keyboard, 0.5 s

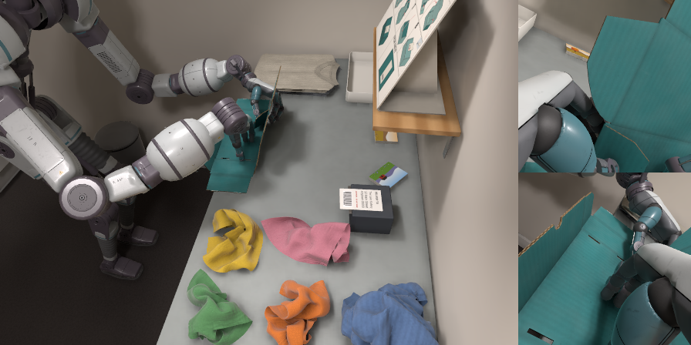R -114 904 1021, 8 100 -1, 20 -1 98, 72, tips 21 12 153, 30 104 155, 6 104 155. L -37 890 1164, -7 48 -87, -99 4 10, 22, tips 20 -36 153, 29 -78 155, 6 -80 155. Base. Camera 1728, -5 71 70, 100 7 0

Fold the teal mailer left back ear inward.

R> x1 L> a2 f1 s19 k3 x12 thumb 0 -6 -1 index 0 4 -1 middle 0 2 -1
